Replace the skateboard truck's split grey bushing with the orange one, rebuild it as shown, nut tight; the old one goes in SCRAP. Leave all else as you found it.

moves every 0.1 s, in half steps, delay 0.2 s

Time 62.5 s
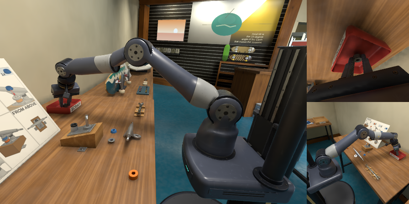C519 R385580433467588533429500429023e485505395

hold
R502498499
hold
R502498499500500500510
R502498499500500500507
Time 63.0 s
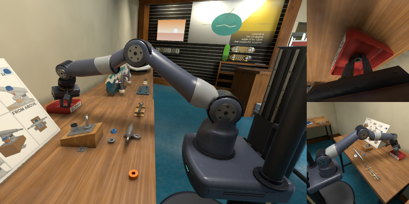C519 R385582433467588533429500429023e485506395

hold
hold
R503496501
R503484501
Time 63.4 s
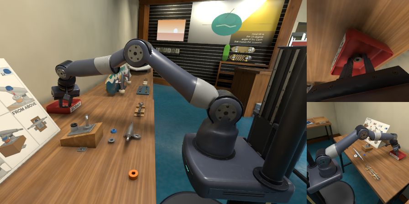C519 R385582433467588533429500429030e485506395

R503470501
R500464500
R504464498500500500513
R516464486500498500500
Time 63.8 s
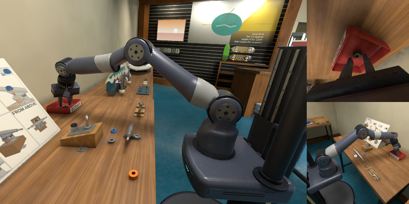C519 R385577433467588533429500429030e485504395

R530458470501494497500
R547446454500488496500
R562432438497484495500
R575428425497480493500
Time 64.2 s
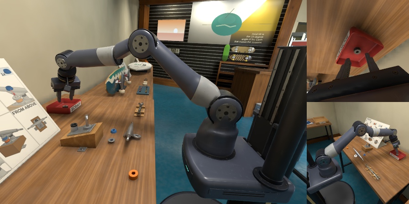C519 R390569429467589532432501427043e489498393

R583436417498478492500
R592456409498478492500
R597478404497480493500
R598492403497480493500
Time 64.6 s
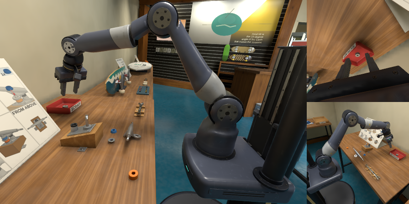C519 R406555412466590526444503417043e504479386

R599498401497478493500
R599500401497478495500
R599502401497478495500
R598502403497478495500
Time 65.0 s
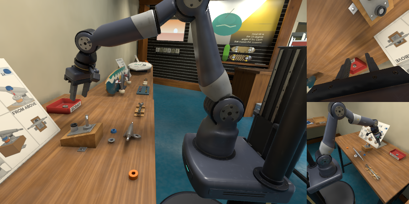C519 R426553391467592519457504410043e522466379

R599500401497478495500
R599500401497478495500
R598502402496478495500
R598502402496478495500
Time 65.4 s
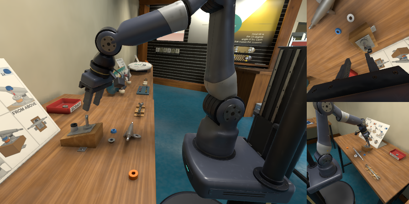C519 R450553366467593512475504403043e543458373

R596504402497478495500
R593522406496478497500
R590542409496478497500
R576562422496478497500
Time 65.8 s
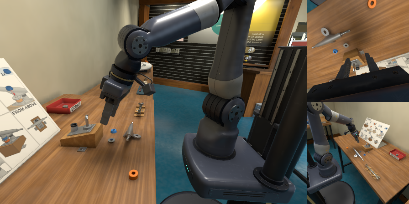C519 R470555345467594506491503400043e556456373

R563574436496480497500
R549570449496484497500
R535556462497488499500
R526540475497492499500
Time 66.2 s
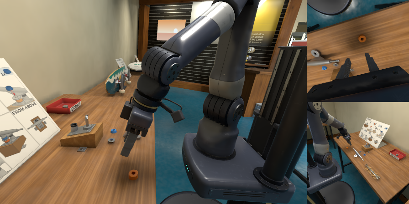C519 R483568332468595500504501400043e555457371

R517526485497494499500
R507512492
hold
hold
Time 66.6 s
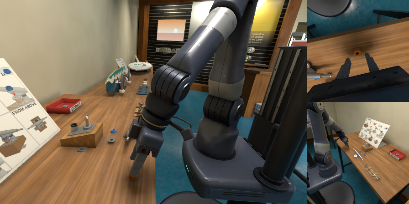C519 R488576327468595497510500400043e551458366

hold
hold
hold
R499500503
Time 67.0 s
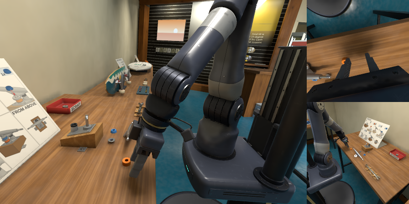C519 R488576327468595497510500400043e551458366

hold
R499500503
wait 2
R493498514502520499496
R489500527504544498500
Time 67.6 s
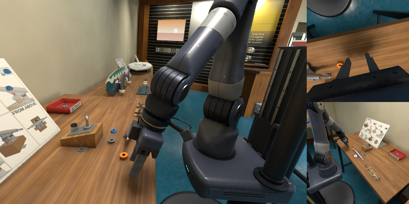C519 R488576327468595497510500400043e550458366

R485500534503558501500
R482500537504562503500
R481500540504564505500
R480500538504564509500
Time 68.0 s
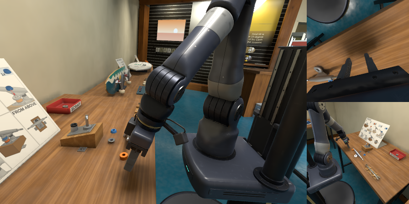C519 R485576332469595509476502403039e549458364

R482500537505562511500
R485500534505554511500
R489500525504540509500
R494500516503526507500
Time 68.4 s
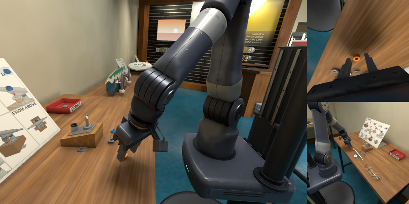C519 R481576340472592526435502424039e544460361

R498500510502512504500
hold
hold
R500498500
